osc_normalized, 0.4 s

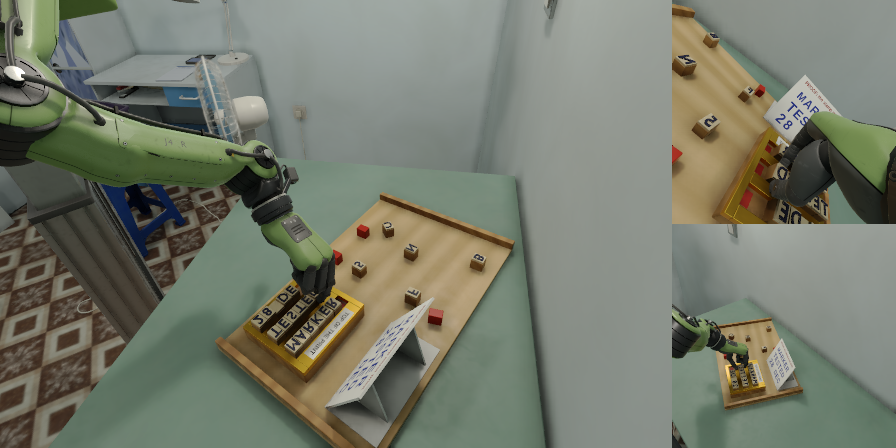R 199 -537 879, -16 -14 -98, 31 -95 8, 8, tips 16 30 124, 16 61 125, 7 45 63, -10 43 56. Base. Camera 46 -919 1361, 37 67 -64, 84 -54 -8

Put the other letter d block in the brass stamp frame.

[0.006, 0.003, -0.013, 0.000, 0.000, 0.000, 0.75, -0.011, -0.111, 0.025, -0.015, 0.108, 0.031, 0.000, 0.000, 0.000, 0.000, 0.000, 0.000, 0.000, 0.000, 0.000]
